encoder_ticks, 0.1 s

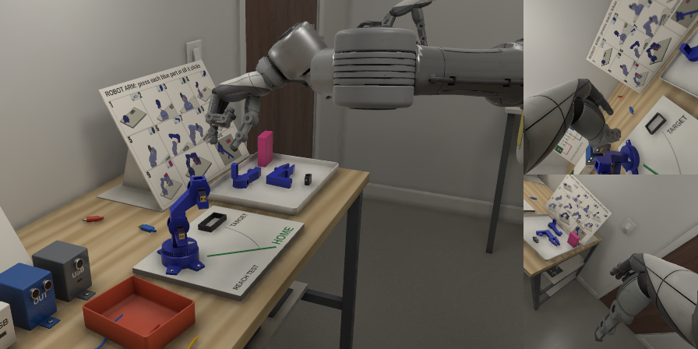R joints 64 106 -49 115 -77 59 -165, 498 -361 302, 0 0 -100, 96 29 0, 104, tips 9 -10 133, 25 112 135, 6 113 135, -11 113 131. L joints 72 82 -76 128 41 -78 64, 631 372 202, 12 40 -91, -99 4 -11, 18, tips 15 -27 134, 16 -75 136, 7 -47 80, -11 -43 71. Torso joints 704. Camera 52 1268 545, 45 -81 -36, -87 -48 0
2777,3257,1491,3359,1168,2722,166,104,9,-10,133,25,112,135,6,113,135,-11,113,131,2870,2983,1178,3509,2510,1163,2778,18,15,-27,134,16,-75,136,7,-47,80,-11,-43,71,704

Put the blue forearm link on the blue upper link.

2775,3258,1490,3360,1167,2719,166,104,9,-10,133,25,112,135,7,113,135,-11,113,131,2870,2951,1151,3513,2445,1192,2731,18,15,-27,134,16,-75,136,7,-47,80,-11,-43,71,706
